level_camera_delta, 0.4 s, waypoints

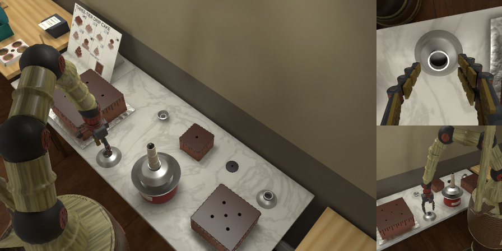R -403 1268 830, 0 100 0, -62 0 78, 69. Base. Camera 1356, -1 80 60, 100 2 0

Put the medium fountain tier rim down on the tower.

R501539499 B500500500
